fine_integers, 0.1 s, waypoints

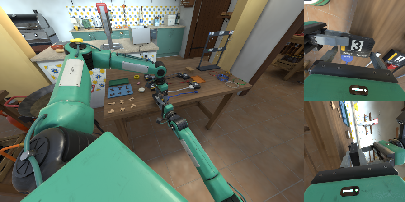R 549 320 49, 41 91 0, 1 -1 100, 26. L 597 331 61, 12 -6 -99, 46 89 0, 106. Camera 121 53 517, 59 45 -67, 60 -80 0
54946,31953,4876,4364,19855,19971,2552,59671,33094,6140,7126,29254,-467,10572

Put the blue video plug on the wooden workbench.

54932,31952,4971,4377,19907,19913,0,59861,33054,6212,7140,29238,-474,10572
